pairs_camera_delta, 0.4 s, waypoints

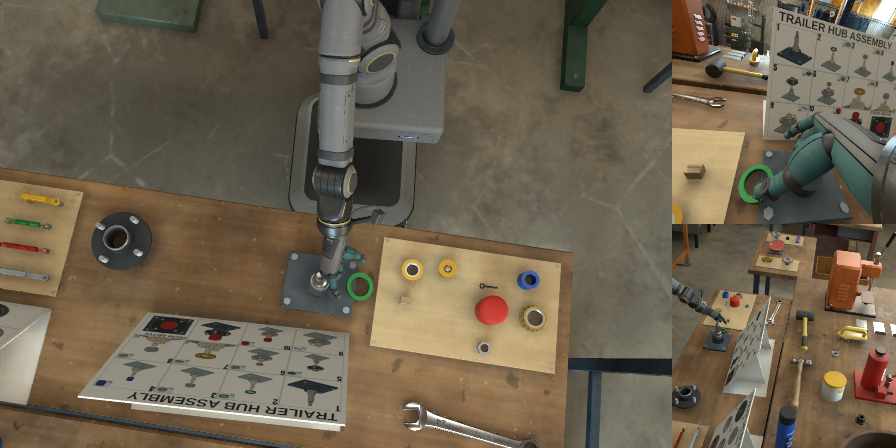R 27 104 1087, 43 50 75, -58 79 -19, 49, tips 12 -3 105, 12 82 105, 5 36 62. Base. Camera 1172, 1 -23 -97

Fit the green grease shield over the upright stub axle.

position x=+20 y=+27 z=+82 rotation rx=+0.0 ry=+0.2 rz=-0.2 grip=+1 thumb thumb_x=+0 thumb_y=+2 thumb_z=+0 index index_x=+0 index_y=-1 index_z=+0 middle middle_x=+0 middle_y=+0 middle_z=+0 | base forward=+0 left=+0 turn_left=+0.0
